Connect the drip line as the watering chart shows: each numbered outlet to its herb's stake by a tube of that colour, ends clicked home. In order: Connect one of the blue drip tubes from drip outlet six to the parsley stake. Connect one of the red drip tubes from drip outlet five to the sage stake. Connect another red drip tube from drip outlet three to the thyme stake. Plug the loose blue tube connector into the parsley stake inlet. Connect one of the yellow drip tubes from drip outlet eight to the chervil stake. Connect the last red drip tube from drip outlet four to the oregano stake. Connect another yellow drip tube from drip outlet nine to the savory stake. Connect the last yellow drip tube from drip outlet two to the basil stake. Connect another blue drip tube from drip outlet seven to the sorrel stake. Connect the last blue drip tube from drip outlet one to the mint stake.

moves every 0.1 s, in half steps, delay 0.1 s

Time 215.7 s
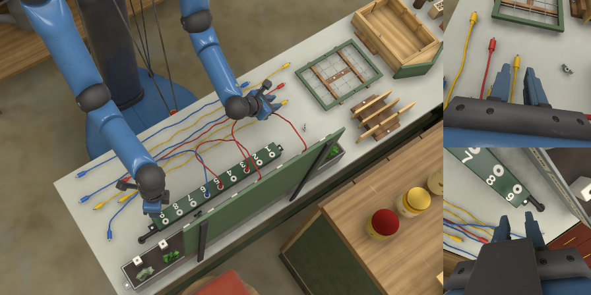C568 R470881347497600491501491400028e427836418 L570896447564564542555500417026e500846495

R463496494506470521500
R463498494506468519500
R463498494503468518500
R465500493499470517500
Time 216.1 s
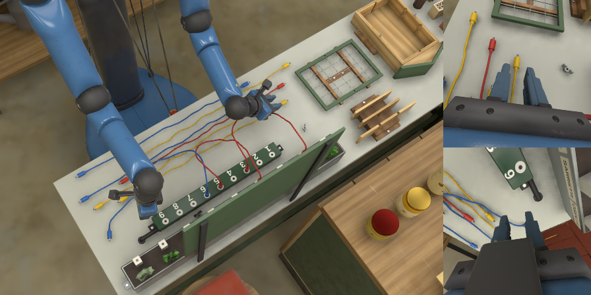C568 R462880345485599493526497404028e427835416 L570896447564564542555500417026e500846495

R467502495491468513500
R469502494486468510500
R470504496486468510500
R472506496484468511500
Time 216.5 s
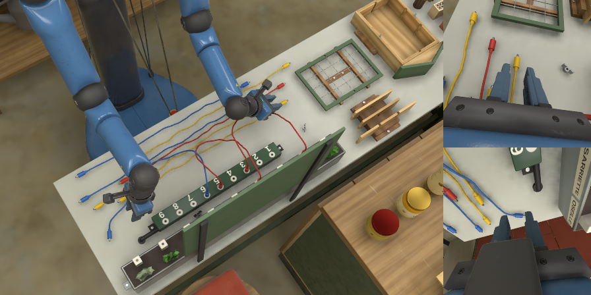C568 R455881344478596481549494413028e425838420 L570896447564564542555500417026e500846495

R472510498484468511500
R474510497484468511500
R476510496484468509500
R477512498484468509500
